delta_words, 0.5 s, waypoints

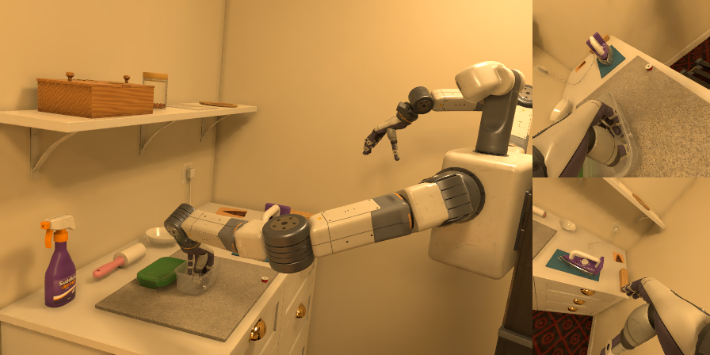R 417 217 1615, 0 100 0, -76 0 65, 96, tips 15 -12 123, 21 106 124, 4 106 125, -13 107 122, -28 104 102. L -126 558 1215, 0 100 0, -30 0 -95, 21, tips 15 -28 124, 22 -65 126, 4 -64 125, -13 -60 121, -28 -62 110. Base. Camera 594, 2 20 98, 100 -9 0

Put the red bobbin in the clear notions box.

R right 0 L right 36 up 67 away 17 tipaway 0 open 18t500509500i499491499m500490501r500485500l500485500 B500500500
